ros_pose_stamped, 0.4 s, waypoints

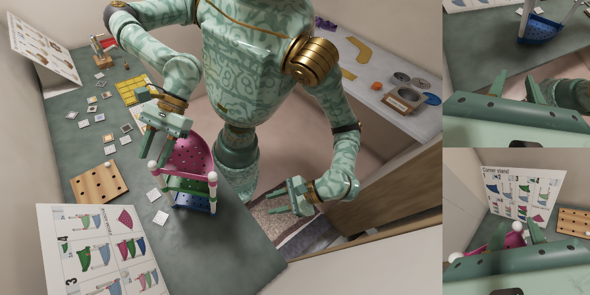R 523 134 343, 74 23 -63, 30 -95 0, 44. L 311 393 118, 53 -49 -69, -71 -70 -5, 40. Base. Camera 587 415 754, -41 -38 -83, -71 70 3
right_pose: {position: {x: 0.5232, y: 0.1338, z: 0.3428}, orientation: {x: -0.892, y: -0.137, z: -0.427, w: 0.066}}
right_gripper: {position: 0.0438}
left_pose: {position: {x: 0.3105, y: 0.3926, z: 0.1179}, orientation: {x: 0.846, y: -0.363, z: 0.368, w: 0.131}}
left_gripper: {position: 0.0402}
base: {forward: 0.0000, left: 0.0000, turn_left: 0.000}

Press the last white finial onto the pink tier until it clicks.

right_pose: {position: {x: 0.5207, y: 0.0686, z: 0.3369}, orientation: {x: -0.892, y: -0.136, z: -0.426, w: 0.066}}
left_pose: {position: {x: 0.3103, y: 0.3924, z: 0.1178}, orientation: {x: 0.846, y: -0.363, z: 0.369, w: 0.131}}
